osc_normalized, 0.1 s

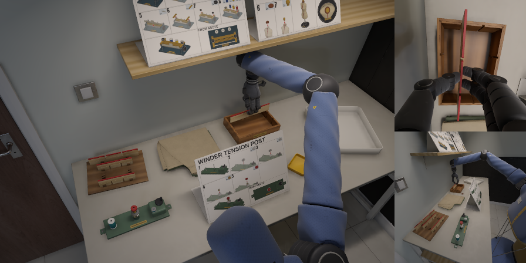R 914 -540 115, -7 -4 -100, -100 0 7, 0, tips 0 -9 176, 15 11 177, -15 11 177. Base. Camera -87 212 1184, 64 -28 -71, -40 -92 0

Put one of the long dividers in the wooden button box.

[-0.002, -0.001, -0.014, 0.000, 0.000, 0.000, 1.00, 0.000, 0.000, 0.000, 0.000, 0.000, 0.000, 0.000, 0.000, 0.000, 0.000, 0.000, 0.000]
